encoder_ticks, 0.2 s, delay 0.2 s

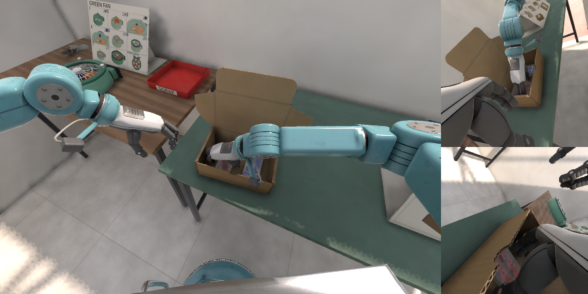R joints 76 36 -91 114 40 -53 17, 469 -49 23, 24 -12 -96, 39 92 -1, 67, tips 15 6 124, 21 88 125, 4 88 125. L joints 94 55 -85 118 95 -55 -12, 446 133 154, -3 -1 -100, -31 95 0, 57, tips 15 -11 125, 21 -83 126, 4 -83 125. Torso joints 250. Base. Camera 166 -7 513, 60 -6 -80, -9 -100 0
2910,2457,1010,3348,2506,1448,2245,67,15,6,124,21,88,125,4,88,125,3114,2677,1076,3385,3132,1424,1910,57,15,-11,125,21,-83,126,4,-83,125,250,0,0,2048

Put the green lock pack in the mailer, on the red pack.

2976,2473,1045,3403,2597,1384,2237,67,15,6,124,22,88,125,4,89,125,3114,2676,1076,3385,3132,1424,1910,57,15,-11,125,21,-83,126,4,-83,125,250,0,0,2048
